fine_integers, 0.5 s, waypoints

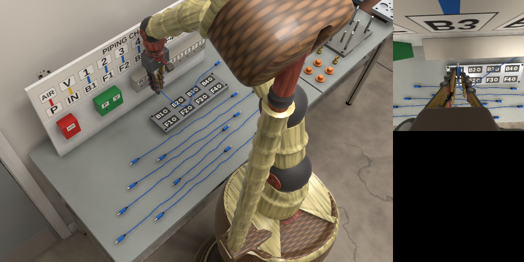R 624 115 166, 0 0 -100, 24 -97 0, 12. Base. Camera -272 497 1287, 48 -30 -83, -50 -87 2
62408,11467,16581,31154,3816,9,1241,0,0,0

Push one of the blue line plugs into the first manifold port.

64121,11630,16381,31153,3816,-4,0,0,39,2
